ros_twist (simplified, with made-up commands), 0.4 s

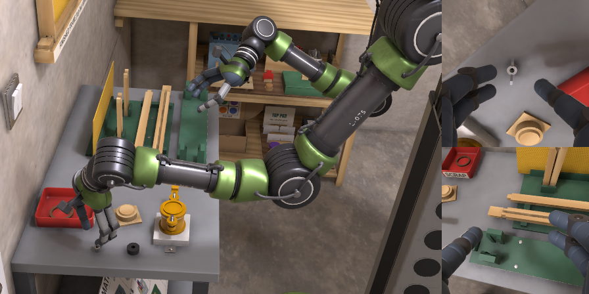R 508 -82 182, 70 32 -64, 41 -91 0, 70, tips 0 -44 146, 12 43 146, -12 42 147. L 646 327 56, 1 0 -100, 84 -54 1, 39, tips 0 29 145, 12 -27 146, -12 -28 147. Base. Camera 301 1189 920, 9 -82 -57, -98 -16 8

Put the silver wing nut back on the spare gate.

right_twist: {linear: {x: 0.000, y: 0.000, z: 0.000}, angular: {x: 0.00, y: 0.00, z: 0.00}}
right_gripper: {position: 0.070}
right_thumb: {thumb_x: 0.000, thumb_y: 0.000, thumb_z: 0.000}
right_index: {index_x: 0.000, index_y: 0.000, index_z: 0.000}
right_middle: {middle_x: 0.000, middle_y: 0.000, middle_z: 0.000}
left_twist: {linear: {x: -0.003, y: 0.001, z: -0.055}, angular: {x: 0.01, y: 0.02, z: 0.04}}
left_gripper: {position: 0.032}
left_thumb: {thumb_x: 0.000, thumb_y: -0.011, thumb_z: 0.000}
left_index: {index_x: 0.000, index_y: 0.011, index_z: 0.000}
left_middle: {middle_x: 0.000, middle_y: 0.012, middle_z: 0.000}
cmd_vel: {linear: {x: 0.000, y: 0.000}, angular: {z: 0.000}}
